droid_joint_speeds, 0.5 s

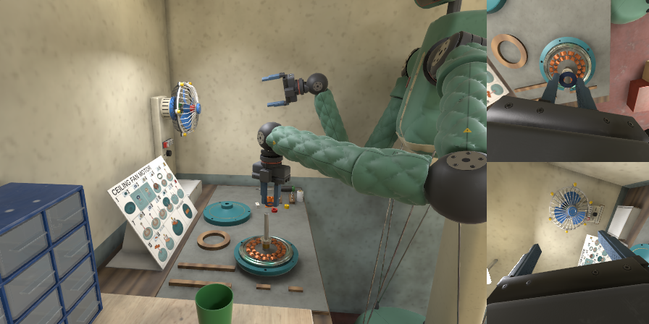R joints 19 -6 -27 134 -21 -76 78, 701 1 1346, 98 11 -17, -10 -42 -90, 110. L joints 22 66 -35 121 64 -92 117, 587 419 1028, 0 0 -100, -97 26 0, 32. Torso joints 900. Base. Camera 402 1270 1403, 30 -92 -27, -95 -31 0

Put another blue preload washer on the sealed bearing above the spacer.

[0.00, 0.00, 0.00, 0.00, 0.00, 0.00, 0.00, 0.00, -0.04, 0.07, 0.03, -0.04, 0.04, 0.07, -0.07, 1.00, 0.000, 0.000, 0.000, 0.000]
